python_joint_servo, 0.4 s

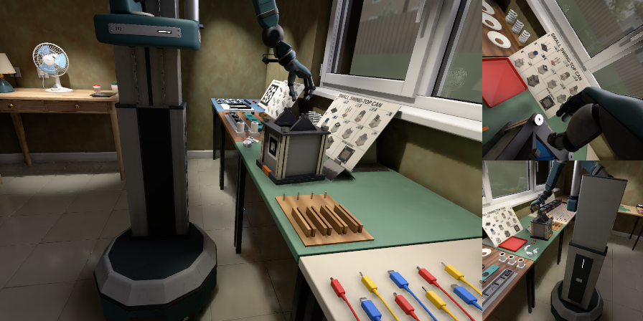R joints -87 51 107 -19 -18, 83 577 980, 19 8 -98, -20 98 4, 33, tips 16 23 125, 23 71 126, 6 71 126. Torso joints 829. Base. Camera 1024 240 1095, -92 12 -36, 11 99 5
arm.servo_j([-1.524, 0.887, 1.875, -0.333, -0.316])
arm.gripper.move(0.033)
arm.move_thumb(0.016, 0.023, 0.125)
arm.move_index(0.023, 0.071, 0.126)
arm.move_middle(0.006, 0.071, 0.126)
torso.move(0.829)
base.move(0.000, 0.000, 0.000)

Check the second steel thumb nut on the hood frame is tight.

arm.servo_j([-1.550, 1.020, 1.720, -0.309, -0.505])
arm.move_thumb(0.016, 0.022, 0.125)
arm.move_index(0.024, 0.071, 0.126)
